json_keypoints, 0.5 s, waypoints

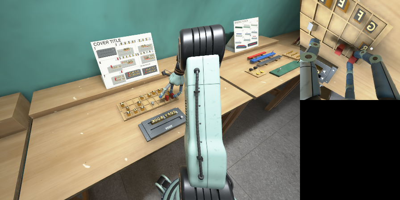R 298 -418 49, 8 16 -98, -37 -91 -18, 69, tips 0 -87 145, 18 10 147, -17 9 147. Base. Camera 28 146 577, 45 -57 -69, -78 -62 0
{"arm": {"points": [288.4, -437.2, 166.7, 314.4, -377.3, 56.8, 281.4, -457.8, 40.7], "thumb": [0.0, -87.5, 144.7], "index": [17.5, 9.7, 147.0], "middle": [-17.1, 9.2, 147.2]}, "base": [0.0, 0.0, 0.000]}

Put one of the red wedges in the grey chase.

{"arm": {"points": [288.0, -438.5, 166.5, 311.6, -384.9, 55.7, 284.2, -450.1, 41.9], "thumb": [0.0, -87.7, 144.6], "index": [8.3, 8.1, 144.6], "middle": [-7.7, 6.5, 143.9]}}
